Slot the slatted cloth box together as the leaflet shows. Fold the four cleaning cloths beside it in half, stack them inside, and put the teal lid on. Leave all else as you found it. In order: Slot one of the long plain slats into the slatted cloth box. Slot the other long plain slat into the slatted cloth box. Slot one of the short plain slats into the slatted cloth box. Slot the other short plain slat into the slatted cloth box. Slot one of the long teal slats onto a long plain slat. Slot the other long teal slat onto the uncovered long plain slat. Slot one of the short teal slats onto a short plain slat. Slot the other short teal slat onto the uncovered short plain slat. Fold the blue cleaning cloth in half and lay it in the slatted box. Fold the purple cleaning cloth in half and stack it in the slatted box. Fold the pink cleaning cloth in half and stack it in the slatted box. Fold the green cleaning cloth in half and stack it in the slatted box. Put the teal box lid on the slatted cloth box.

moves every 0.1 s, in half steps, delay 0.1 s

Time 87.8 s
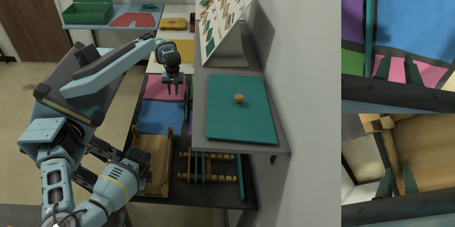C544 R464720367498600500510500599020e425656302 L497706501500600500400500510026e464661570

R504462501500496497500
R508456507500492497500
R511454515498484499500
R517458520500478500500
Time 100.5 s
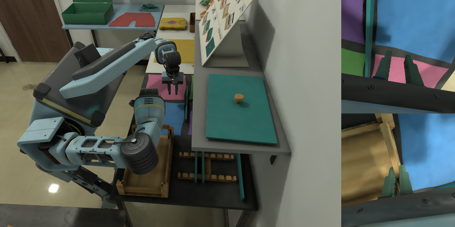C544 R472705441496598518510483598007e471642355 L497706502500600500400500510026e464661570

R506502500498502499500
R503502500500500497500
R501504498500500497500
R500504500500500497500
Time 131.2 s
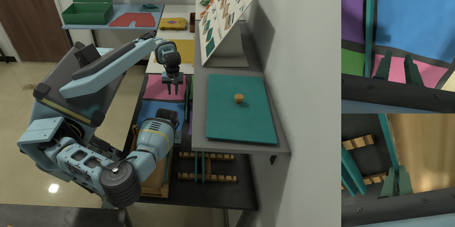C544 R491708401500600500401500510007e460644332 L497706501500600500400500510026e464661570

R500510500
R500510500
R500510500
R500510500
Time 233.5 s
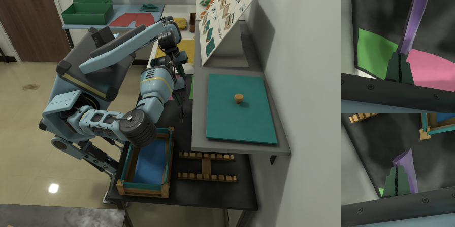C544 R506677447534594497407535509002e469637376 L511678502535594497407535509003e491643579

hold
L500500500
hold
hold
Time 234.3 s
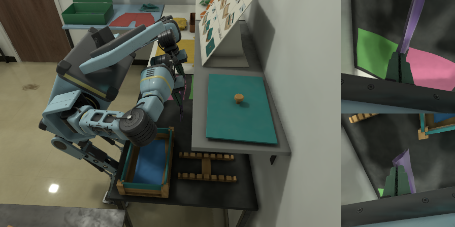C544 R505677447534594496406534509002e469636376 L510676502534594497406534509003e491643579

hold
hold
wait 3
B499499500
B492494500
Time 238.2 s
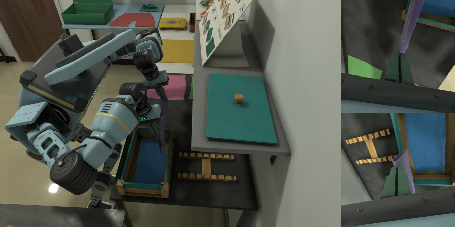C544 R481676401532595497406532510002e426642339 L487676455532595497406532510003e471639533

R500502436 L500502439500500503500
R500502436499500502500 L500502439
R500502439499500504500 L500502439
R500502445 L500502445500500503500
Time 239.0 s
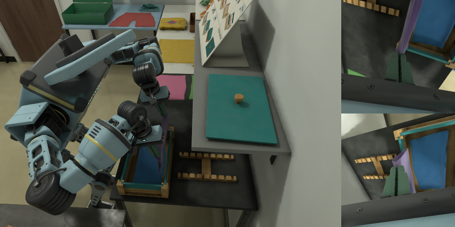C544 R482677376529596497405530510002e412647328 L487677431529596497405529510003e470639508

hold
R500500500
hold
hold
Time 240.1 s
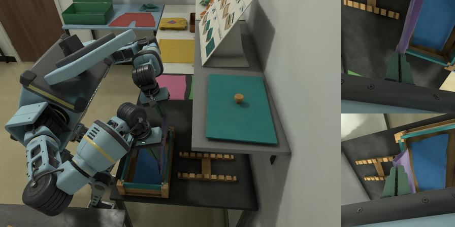C544 R481677375530595497405530509002e411647327 L487678429529596497405529510003e470638507

R500526500 L500528500
R500534500 L502536501
R503540500502500501500 L502540501500500503500
R503542500 L503542500
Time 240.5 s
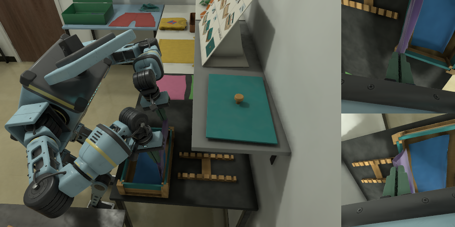C544 R482683375528596497405529509002e411650327 L487684429529596497405529510003e471641508

R500542500500502503500 L503542500
R496538499 L496538502502500501500
R490536499 L490534502
R483532501 L483530501
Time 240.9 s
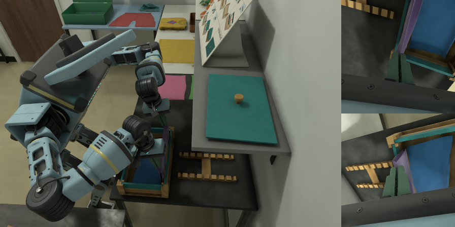C544 R482692375527596497404527510002e411653326 L487693429528596497404528510003e472646508

R479526503 L479528503
R475524502500500503500 L476526503
R473526500 L473526503500500503500
R472528502 L472526502
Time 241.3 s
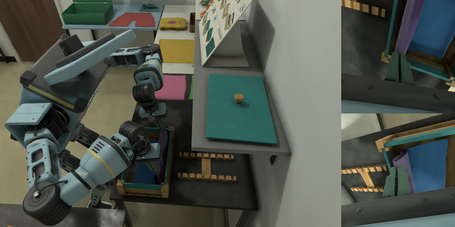C544 R477698375527596497404527510002e408656324 L482699430528596497404528510003e472649508

R472528502 L473528503
R472528502500500503500e481500491 L472528505
R472526502e482504493 L470526503500500503500
R472524502e482510493 L470526503
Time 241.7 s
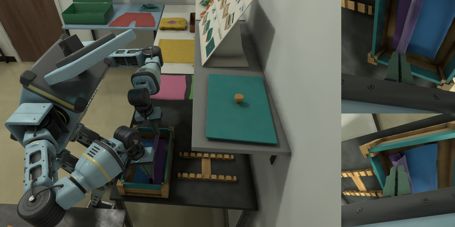C544 R471705376525597497404526510002e404658323 L476705430527596497404527510003e473652509

R472526502e481512491 L473528503
R472524502e481504494 L473526503
R472526502e481504494 L473526503
R475528502e484510494 L475526502
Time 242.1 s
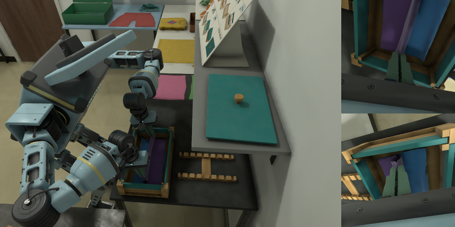C544 R465710376525597497404525510002e400660321 L470711431525597497404525510003e473655508

R477530502 L476528503
R480522501 L479522503
R480520501 L482520503
R480520501 L482520503
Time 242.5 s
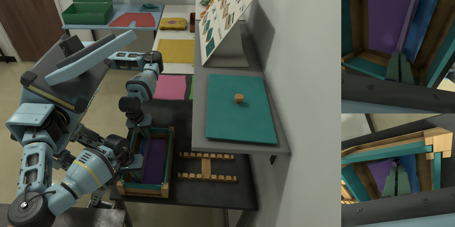C544 R460716377525597497404525510002e397662320 L465716431525597497404525510003e473659507

R483516501 L485516502
R489512501 L487512502
R489510501 L490510502
R492506501 L493508502
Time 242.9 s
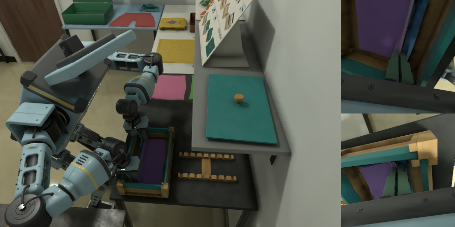C544 R456720377525597497404525510002e394663319 L461720432525597497404525510003e473661506

R496504499 L494504500
L497502500
R498502499
hold
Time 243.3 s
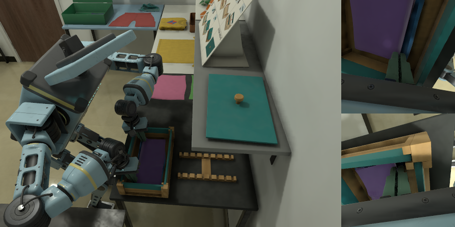C544 R455721377525597497404525510002e394664319 L460721432525597497404525510003e473661506

R500500500
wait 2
R501500498500500500510 L503500500500500500510
R504500498500498500507 L503500500500500500507
R506500500 L503500500
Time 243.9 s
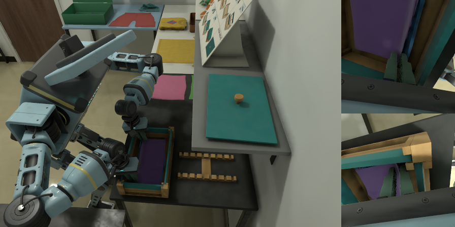C544 R455721377525597498404525510008e394664319 L460721432525597497404525510012e473661506

R504500501500500500504 L504500498
R503500500 L506502500500498497504
R504500498500500500504 L503502500500498497509
R506500500 L503500500500500500500
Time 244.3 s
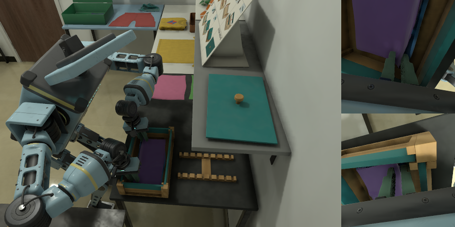C544 R456721377525597497404525510017e394664319 L461721432526596498404526509018e473661506

R504500501 L504500498
hold
L500500500
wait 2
R500496500 L500496500
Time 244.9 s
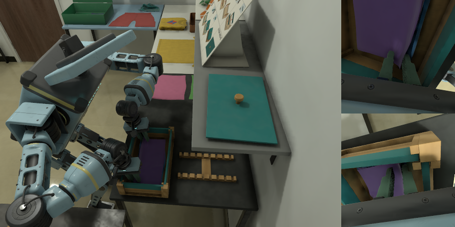C544 R456721377525597498404525510017e395664319 L461721432526597498404526509018e473661506

R500492500 L500492500
R500486500 L500486500
R498482499 L499482502500500503500
R497478500 L497478500
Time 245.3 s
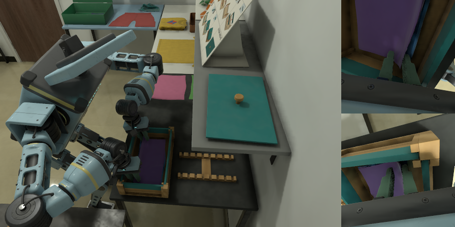C544 R456719377525597498404525510017e395663319 L461720432526597497404526509018e473660506

R497474500499500502503 L500474500500500503503
R501466498500500506500 L500466500500502506500
R506460500501500508503 L503462500501500508504
R504458501501500511500 L506458500502500510500
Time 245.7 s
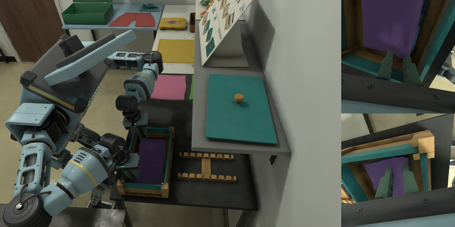C544 R456712377523597498403523510023e396661320 L461712432522598497403522510023e473657507

R506458500501500511500e520476507 L507456501502500513503
R506460500501500511500 L506460500501500511500
R504466498501500511503 L504466498501500508500
R503476500501500508500 L503474500502500507500
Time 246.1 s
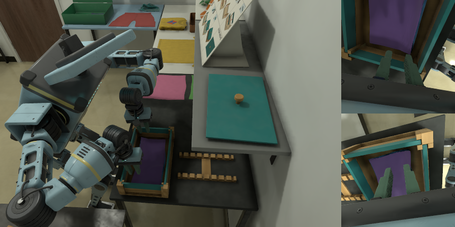C544 R457704377515599498402516510023e399657321 L463704432515599498402515510026e473654508

R503482500 L501480498500500506500
R501490498500500503500
hold
R502500501500500500500
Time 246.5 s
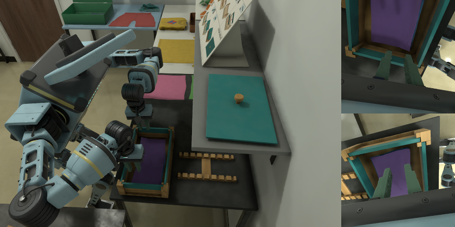C544 R458700377511599499401511510026e401656322 L463700432511599499401511510026e473653508

L500500500
hold
B500503500
B500508500
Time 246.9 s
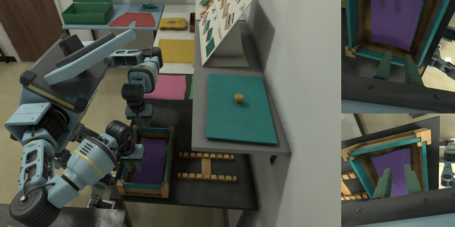C544 R458699377511599499401511510026e401655322 L463700432511599499401511510026e473653508

R499500502 B500513500
B500518500
B500523500
B500527500
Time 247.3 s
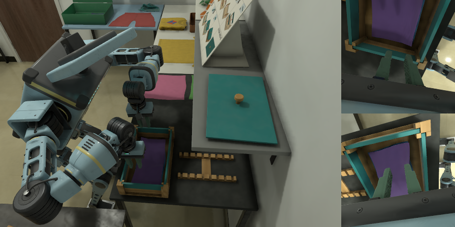C544 R459700382511599499401511510026e402656327 L464700437511599499401511510026e474653513

B500530500
B500533500
B500535500
B500535500
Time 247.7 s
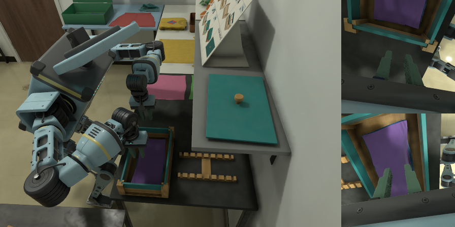C544 R461700395511599499401511510026e404656340 L466700450511599499401511510026e475653526

B500535500
B500535500
B500533500
B500531500
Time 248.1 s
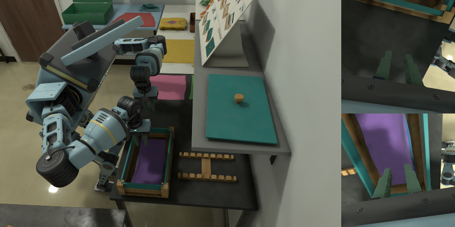C544 R463700411511599499401511510026e406656355 L468700465511599499401511510026e478653542

B500528500
B500524500
B501520500
B501515500
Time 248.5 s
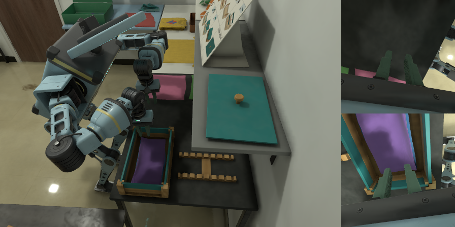C544 R465700423511599499401511510026e408656368 L470700478511599499401511510026e480653554

B500510500
B499505500
hold
hold
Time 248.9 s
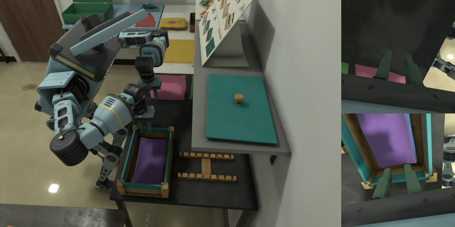C544 R466700428511599499401511510026e409656373 L471700483511599499401511510026e480653559

hold
hold
hold
hold
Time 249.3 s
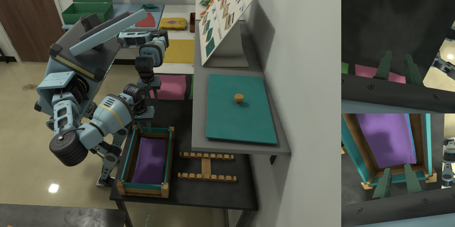C544 R465700428511599499401511510026e409656373 L470700482511599499401511510026e480653559

R504500514 L504500514
R506502532 L506502532500500500503
R511504552500500503500 L511504552500500503500
R513504567500500503503 L515504568
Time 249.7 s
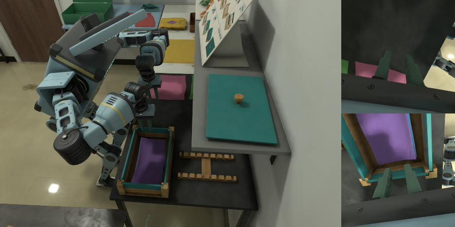C544 R466700433511599499401511510026e412655374 L471700487511599499401511510029e481653562

R518504582500500503500 L518504582500500503500
R520504592500500503500e584486552 L520506592500500503500
R519506596500500503500e582484558 L519506596502500504500
R519506596500500503500 L519506596502500504503
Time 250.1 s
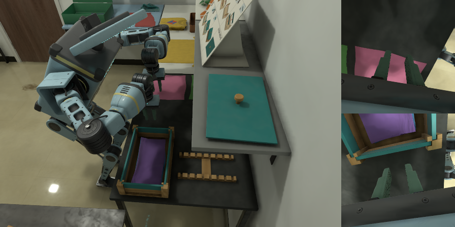C544 R471701454508600499401508510029e433652386 L476702509508600499401508510029e482656585

R519506596502500504500 L521506595502500504500
R519504596502500504503 L521504595502500504500
R519504596500500503500e564492582 L519504596
R521506595500500503500e557494584 L518506595500500503500
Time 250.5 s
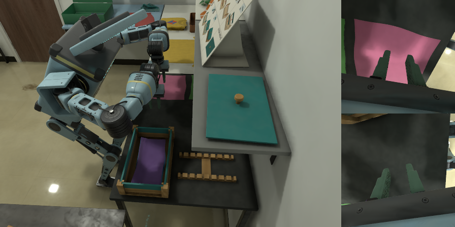C544 R475702473505600499401505510032e445652399 L480702527506600499401506510032e478658602

R518510592e548498582 L518510592502500504500
R515516590503500503500 L517514590502500504503
R514520587503500503500 L516520585500500503500
R513526583500500503503 L513526583500500503500e451510566
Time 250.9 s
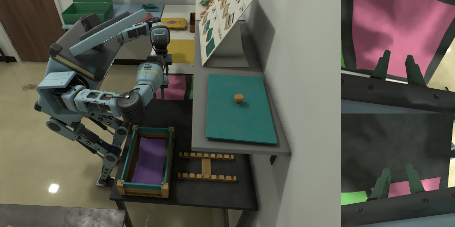C544 R479705493503600500401503510032e456652418 L484705548503600499401503510035e469660621

R511528581 L511528581502500504500e449506562
R510528580502500501504 L511528579
R509526572502500501500 L510526570
R508524560 L507524562500500503500
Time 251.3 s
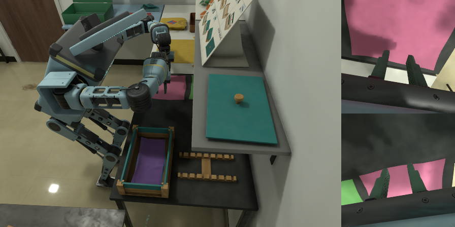C544 R482711511501600500401501510036e462655435 L487711565501600500401501510035e458663635

R507516546502500501500 L506516548
R504510532 L506510532
R501506517 L504506514
L500502503
